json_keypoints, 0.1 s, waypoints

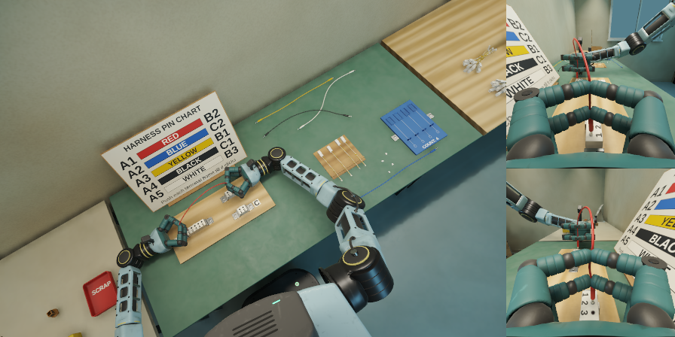R 525 -66 99, 1 100 9, 100 -1 0, 0, tips 19 -5 109, 19 6 110, -19 6 110, -19 -5 110. L 485 110 100, -1 -100 8, -100 1 0, 0, tips 19 4 110, 19 -6 110, -19 -6 110, -19 5 109. Base. Camera 127 -75 1056, 39 -11 -92, -52 -85 -12
{"right": {"points": [524.1, -185.7, 88.8, 515.3, -66.1, 99.1, 535.3, -66.3, 99.2], "thumb": [18.6, -4.7, 109.5], "index": [18.6, 6.1, 110.0], "middle": [-18.6, 5.7, 109.5], "ring": [-18.6, -5.4, 109.7]}, "left": {"points": [486.4, 229.1, 90.0, 475.3, 109.7, 99.9, 495.3, 109.5, 99.9], "thumb": [18.6, 4.4, 109.7], "index": [18.6, -6.5, 110.0], "middle": [-18.6, -5.8, 109.6], "ring": [-18.6, 5.1, 109.4]}, "base": [0.0, 0.0, 0.000]}

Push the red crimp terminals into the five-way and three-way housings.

{"right": {"points": [526.2, -184.3, 84.5, 517.8, -64.7, 95.3, 537.8, -65.0, 95.3], "thumb": [18.6, 2.3, 104.5], "index": [18.6, -3.2, 102.9], "middle": [-18.6, -4.3, 101.5], "ring": [-18.6, 4.6, 101.7]}, "left": {"points": [486.0, 229.5, 86.4, 474.8, 110.1, 97.4, 494.8, 109.9, 97.4], "thumb": [18.6, -1.9, 105.1], "index": [18.6, 2.2, 103.3], "middle": [-18.6, 2.6, 103.2], "ring": [-18.6, -3.2, 103.0]}}
